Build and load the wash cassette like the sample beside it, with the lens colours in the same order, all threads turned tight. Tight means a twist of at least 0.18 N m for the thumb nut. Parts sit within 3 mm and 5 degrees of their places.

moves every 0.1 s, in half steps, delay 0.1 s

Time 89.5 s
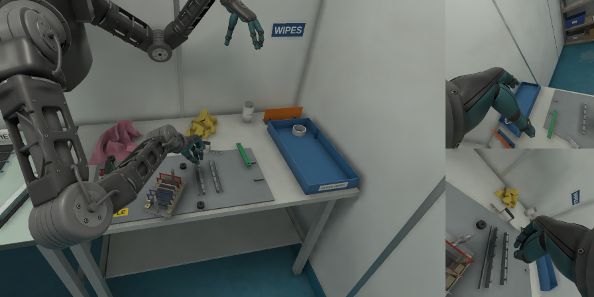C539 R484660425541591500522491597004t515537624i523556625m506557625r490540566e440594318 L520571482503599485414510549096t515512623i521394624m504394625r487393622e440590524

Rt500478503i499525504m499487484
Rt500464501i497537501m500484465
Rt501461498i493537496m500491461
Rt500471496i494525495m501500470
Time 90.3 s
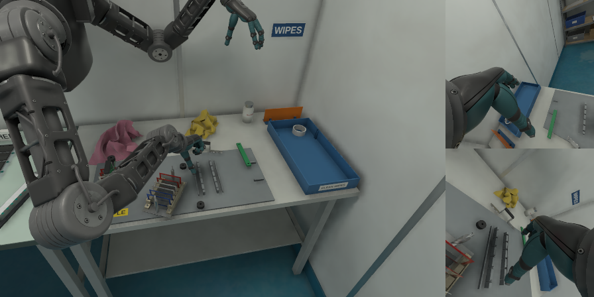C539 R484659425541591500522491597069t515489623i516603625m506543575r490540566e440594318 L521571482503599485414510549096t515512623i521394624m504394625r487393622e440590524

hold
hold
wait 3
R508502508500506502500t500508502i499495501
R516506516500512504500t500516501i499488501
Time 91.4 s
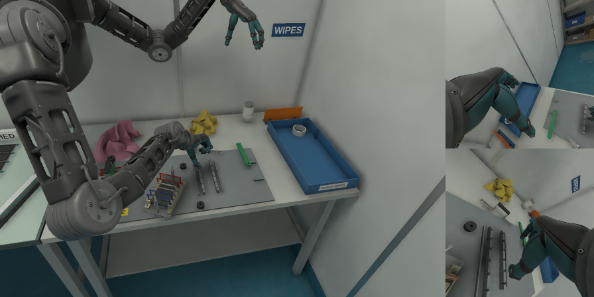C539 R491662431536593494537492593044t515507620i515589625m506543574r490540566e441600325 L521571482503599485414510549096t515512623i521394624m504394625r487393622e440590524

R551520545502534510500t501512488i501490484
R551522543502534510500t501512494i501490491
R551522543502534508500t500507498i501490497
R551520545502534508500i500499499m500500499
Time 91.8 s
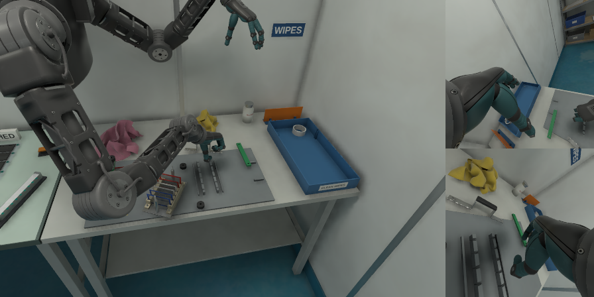C539 R501667440526596486560495580022t516522607i516575608m506543574r490540566e442609341 L520571482503599485414510549096t515512623i521394624m504394625r487393622e440590524

R551520543504534508500i500496500m500501500e513516582
R551520543506534508500i500497500m500501500
R553520541506534508500t501500500m500500501
R551522543506532508500t500501500i500498499m500499500
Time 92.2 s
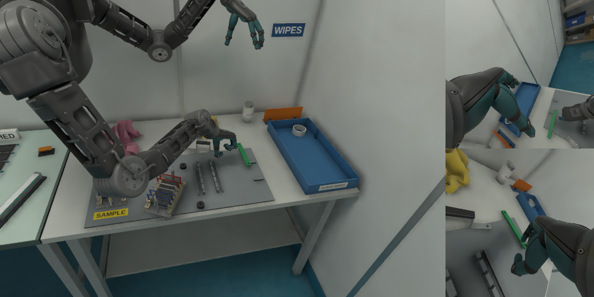C539 R512672449516597484579497562018t516524606i517570608m506544574r490540566e445613360 L521571482503599485414510549096t515512623i521394624m504394625r487393622e440590524

R551522543506534508500t501504499i501497498m500500497r500500497
R551524541506534506500t500501500i500500499m500500499r500500501
R549524541506532506500i500501500m500500501r500500501
R545522539508530506500e531468576
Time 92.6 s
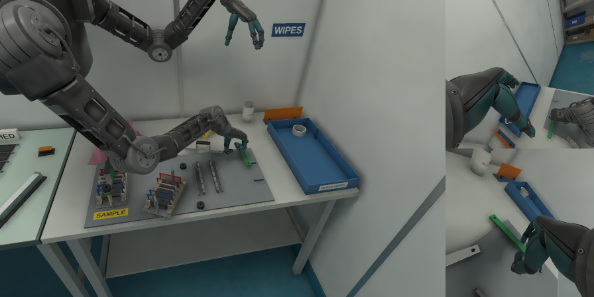C539 R523678458507599485592500539015t517526606i517568607m506544573r490540565e448612379 L521571482503599485414510549096t515512623i521394624m504394625r487393622e440590524

R536520533506526504500i500501501m500500501e537462561
R530520524504520502500e533464552
R518520516504514502500e523472538
R510516510e512480524
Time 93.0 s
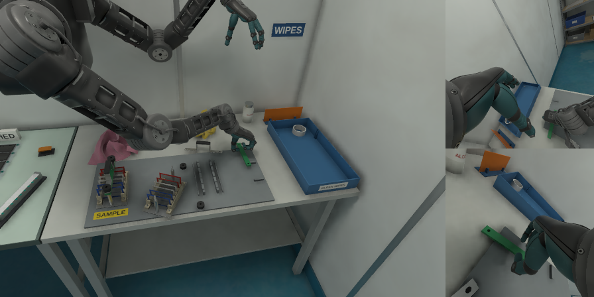C539 R530682465501599488598501522016t517525606i517569608m506543574r490540566e455604394 L521571482503599485414510549096t515512623i521394624m504394625r487393622e440590524

R504510504502502500500
R502504500
hold
hold
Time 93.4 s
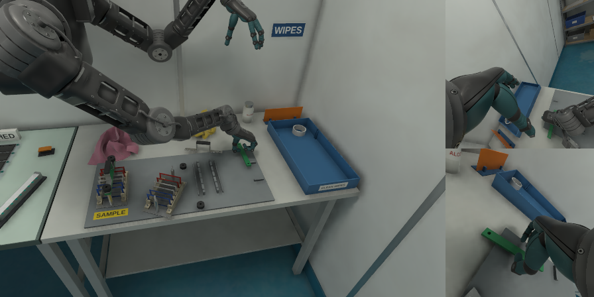C539 R531684466501599490598501520016t517525606i517569608m506543574r490540566e456602398 L521571482503599485414510549096t515512623i521394624m504394625r487393622e440590524

hold
hold
R498500498
hold
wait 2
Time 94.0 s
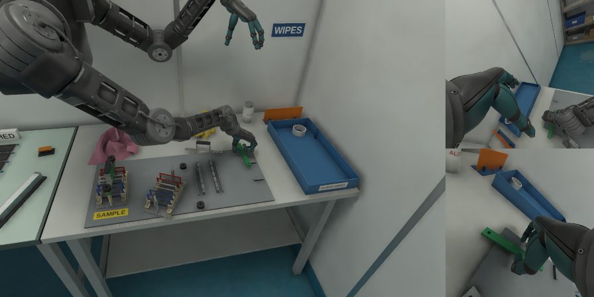C539 R531684465501599489598501520016t517525606i517569608m506543574r490540566e456602397 L521571482503599485414510549096t515512623i521394624m504394625r487393622e440590524

R498506502500500502500
R498512504e508492510
R500518504e510488512
R502520502e506488516
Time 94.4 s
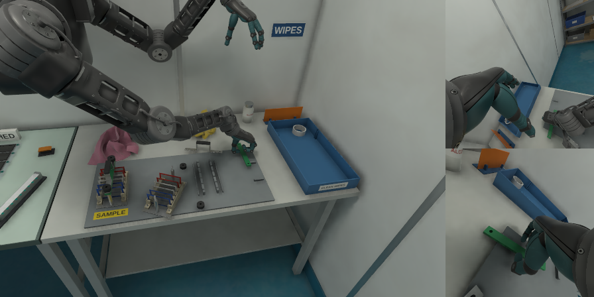C539 R531686466500599489598502520016t517525606i517569608m506543574r490540566e457601398 L520572482503599485414510549096t515512623i521394624m504394625r487393622e440590524

R498518500e504492512
R498514500e504492508
Re504496506
hold
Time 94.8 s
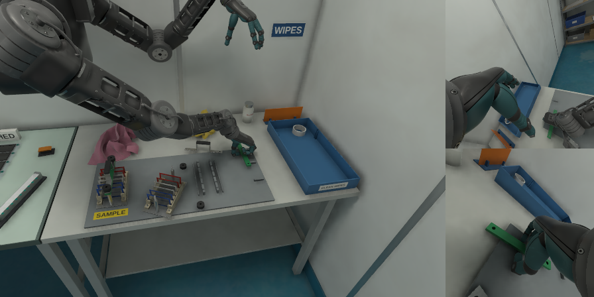C539 R531689466500599489598502520016t517525606i517569608m506543574r490540566e458599400 L520571482503599485414510549096t515512623i521394624m504394625r487393622e440590524

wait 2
Rt501505500i501495500
hold
Ri500495500
Ri500495500
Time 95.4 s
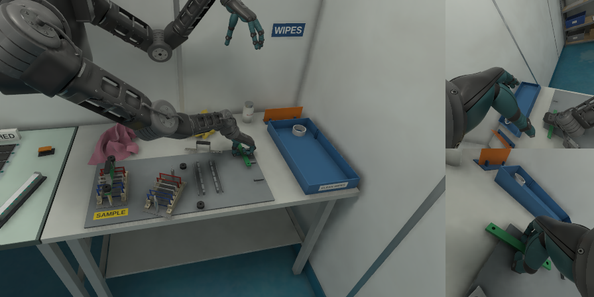C539 R531689466500599489598502520011t517528606i518566608m506543574r490540566e458599401 L521571482503599485414510549096t515512623i521394624m504394625r487393622e440590524

Rt500501500i500495500
Rt500502500i500497500
Rt500500499i500499499
Rt500502498i501497498m500500498r500500498
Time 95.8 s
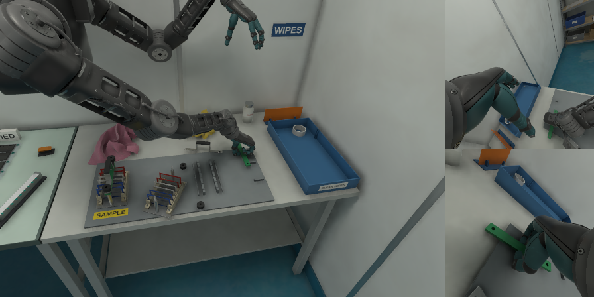C539 R531689466500599489598502520008t518530607i518562608m506543574r490540566e458599401 L521571482503599485414510549096t515512623i521394624m504394625r487393622e440590524

Rt500505497i501494496m500500497r500500497
Ri501494497m500500497r500500497
R500498502t500506498i501493497m500500497r500500497
R500488502i501492497m500500497r500500497
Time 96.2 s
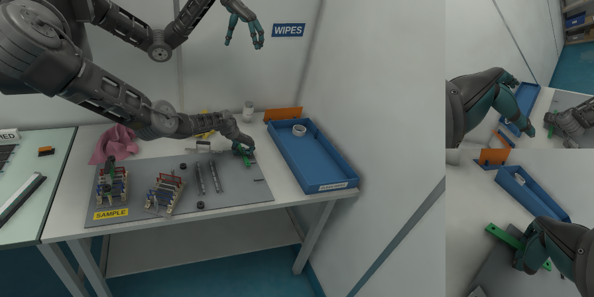C539 R531689466500599489598502520006t518531605i518562607m506543572r490540563e458599401 L521571482503599485414510549096t515512623i521394624m504394625r487393622e440590524

R500472500m500500497r500500497e514502474
R496456494500502502500m500500497r500500497e513510458
R488442488500504502500e505516446
R468438474502506502500t501505498m500500497r500501497
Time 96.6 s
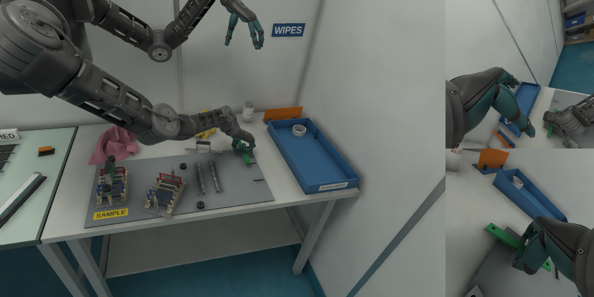C539 R531684465500599490598502519006t518532606i518562608m506544568r490540560e460600395 L521571482503599485414510549096t515512623i521394624m504394625r487393622e440590524

R449440457502508500500
R435450443502512500500m500500497
R427458439502514502500m500501498r500501499
R423468437502514502500e469522420
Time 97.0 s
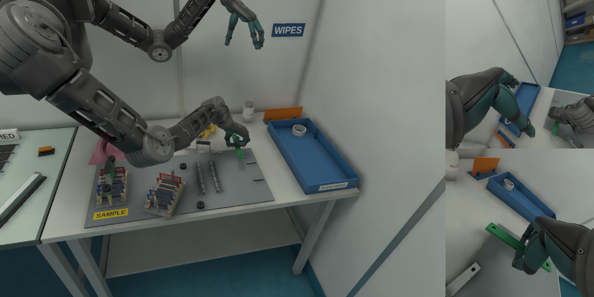C539 R520671457499600491599502513006t518532606i518562608m506544565r490541557e457606378 L521571482503599485414510549096t515512623i521394624m504394625r487393622e440590524

R421474437502514500500e467518424
R419480435500514500500m500501499r499501499e461516429
R419482435502514502500e457514433
R421486435502516502500e455510435
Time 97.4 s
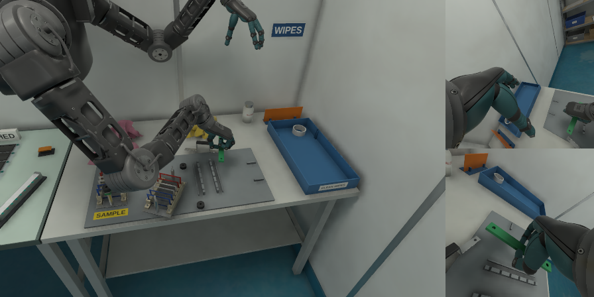C539 R503664444499600493600501503006t518532606i518562608m506545563r490542556e449611361 L521571482503599485414510549096t515512623i521394624m504394625r487393622e440590524

R421488433502516502500e455506437
R419490433502514500500e453502437
R419492433502514500500e451498437
R419496435500516502500e451492441
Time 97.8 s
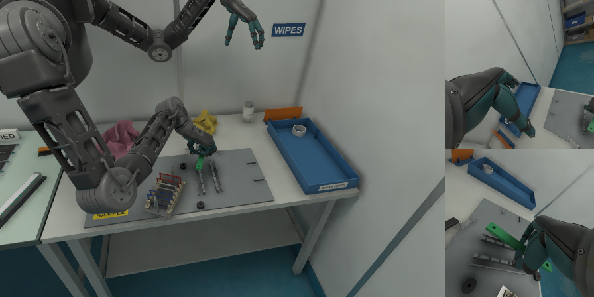C539 R485661430498600495600502492007t518532606i518562608m506545563r489543555e439612346 L521571482503599485414510549096t515512623i521394624m504394625r487393622e440590524

R419496435500516502500e451488441
R421498437502514500500e451484441
R425502441502512500500e455482445
R437502449502510500500
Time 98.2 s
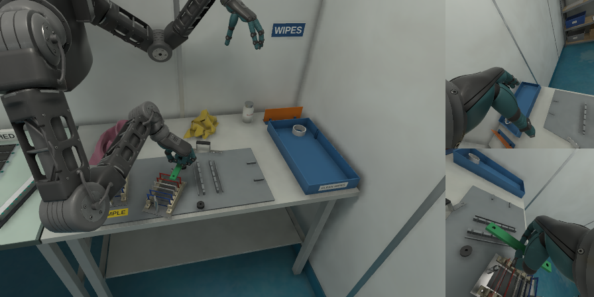C539 R468659416497600497598502481007t518532606i518562608m506545563r489543555e428610333 L521571482503599485414510549096t515512623i521394624m504394625r487393622e440590524

R451504461500510500500
R468510474
R482512486500502500500
R494508494
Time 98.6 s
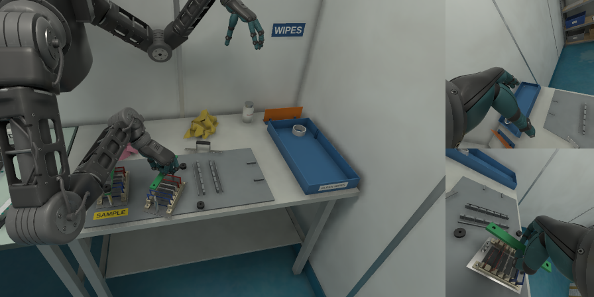C539 R456660407498600498597502475007t518532606i518562608m506545563r489543555e421606325 L520571482503599485414510549096t515512623i521394624m504394625r487393622e440590524

hold
Rt499504498
hold
hold
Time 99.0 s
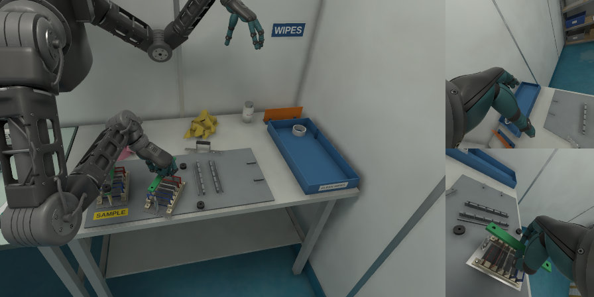C539 R455661407498600498597502475007t518532606i518562608m506545563r489543555e420606324 L521571482503599485414510549096t515512623i521394624m504394625r487393622e440590524

R500500498500498498500
R502502496500492492500
R502506496500490490500
R500510498500494494500
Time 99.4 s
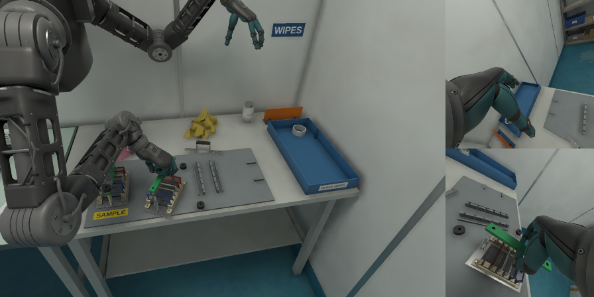C539 R456661406500600498597499477007t518532606i518562608m506545563r489543555e420605323 L521571482503599485414510549096t515512623i521394624m504394625r487393622e440590524

R500510500
R500512500
R500512500
R500510500i502491495
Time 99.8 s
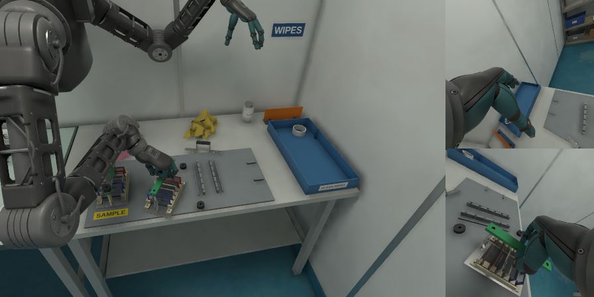C539 R456664406503600498598496480007t518532606i518562608m506545563r489543555e420604322 L521571482503599485414510549096t515512623i521394624m504394625r487393622e440590524

R500510500
R500510500
R500510500
R500510500
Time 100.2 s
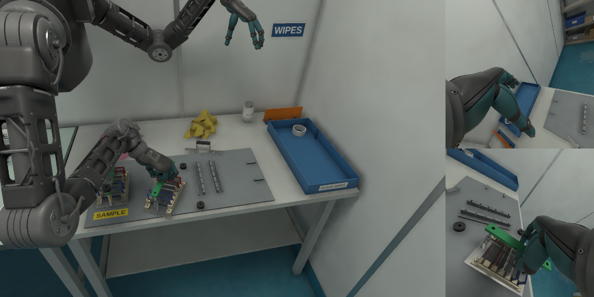C539 R456666406503600498598497480007t518532606i518562608m506545563r489543555e420605322 L521571482503599485414510549096t515512623i521394624m504394625r487393622e440590524

R500512500
R500512500
R500510500
R500510500
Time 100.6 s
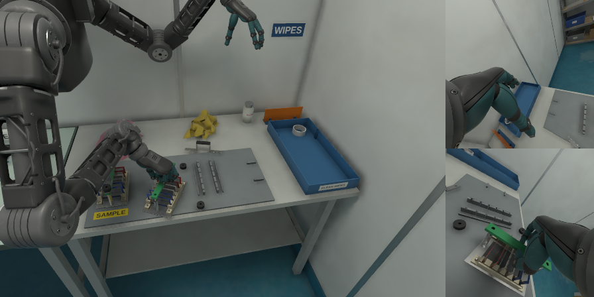C539 R456669406503600498598497480007t518532606i518562608m506545563r489543555e420605323 L521571482503599485414510549096t515512623i521394624m504394625r487393622e440590524

R498510500
R498512500
R500512500e506500500
R500510500
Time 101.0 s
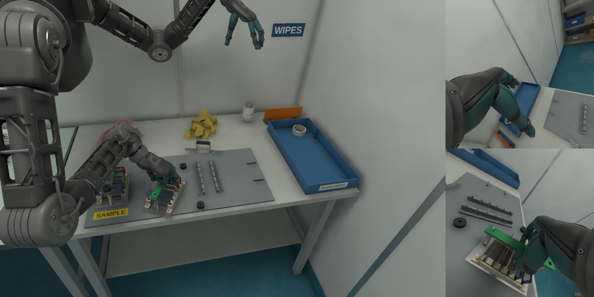C539 R456671406503600498598497480007t518532606i518561608m506545563r489543555e419605323 L521571482503599485414510549096t515512623i521394624m504394625r487393622e440590524

R500508500
R500506500
R500504500
R500504500
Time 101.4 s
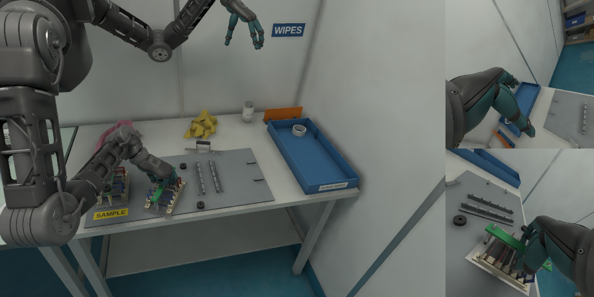C539 R456673406503600498598497480007t518532606i518561608m506545563r489543555e420605324 L521571482503599485414510549096t515512623i521394624m504394625r487393622e440590524

R500504500
R500504500
hold
hold
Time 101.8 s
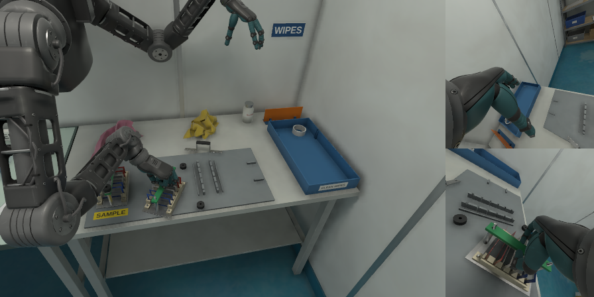C539 R456674406503600498598497480006t518532606i518561608m506545563r489543555e420606324 L521571482503599485414510549096t515512623i521394624m504394625r487393622e440590524

R500502500t500503499i501494497
Rt500501500i500498499
Rt500499500i500501500
Rt500496500i500503500
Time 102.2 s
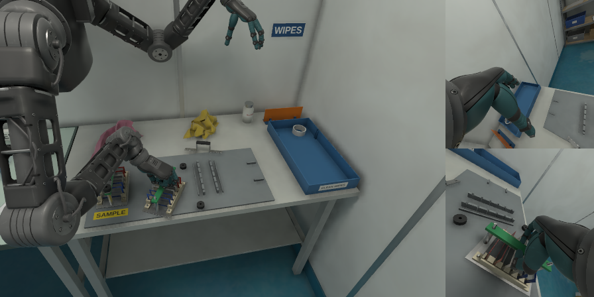C539 R456674406503600498598497480007t518532606i518562608m506545563r489543555e420606324 L521571482503599485414510549096t515512623i521394624m504394625r487393622e440590524

Rt500494500i500504500
Rt499493501i499507499m500499505r500498504
Rt499496500i499506500m500498507r501499505
Rm500498507r500500507
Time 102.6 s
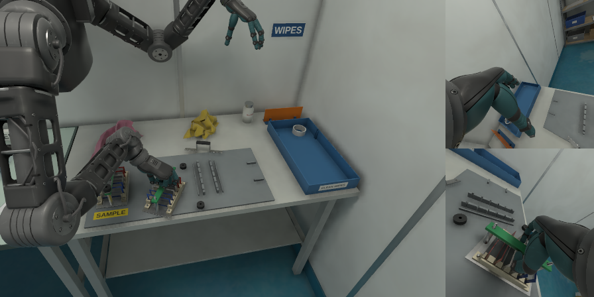C539 R456674406503600498598497480015t518526606i518567607m506545564r489542556e420606324 L521571482503599485414510549096t515512623i521394624m504394625r487393622e440590524

R500498500i500501500m500500506r500499506
R500488500i500499500m500500505r500499505
R502478500i500499500
R502472498
